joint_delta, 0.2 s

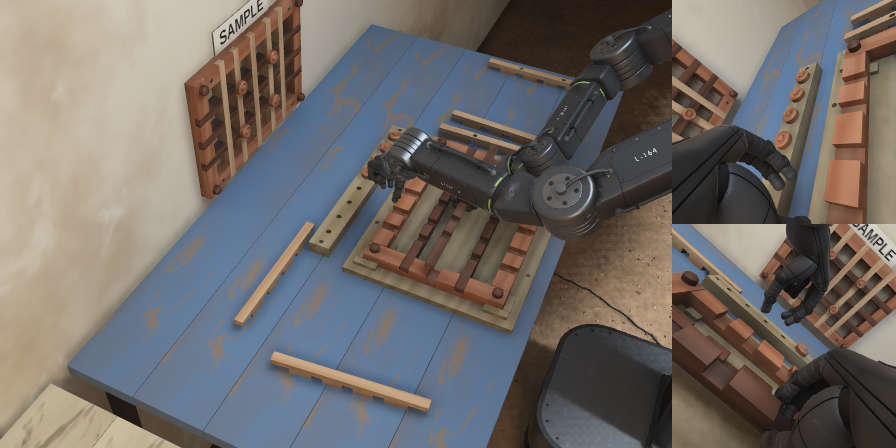R joints 49 -10 -94 67 0 -76 95, 489 167 58, 21 3 -98, 98 -1 21, 13, tips 13 25 105, 20 51 106, 5 51 105, -9 36 47, -19 35 43. L joints 49 36 -55 62 79 -50 -36, 622 229 87, 0 0 -100, -71 71 0, 30, tips 13 -18 105, 20 -61 106, 5 -61 105, -9 -33 56, -18 -33 50. Torso joints 841. Base. Camera 235 1277 1102, 31 -64 -71, -89 -45 1

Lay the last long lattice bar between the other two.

R471527518522448537527487t501513496i499493498m500494498r500500500l500500500 L500500500499500501499501t500500500i500500500m500500500r500500500l500500500
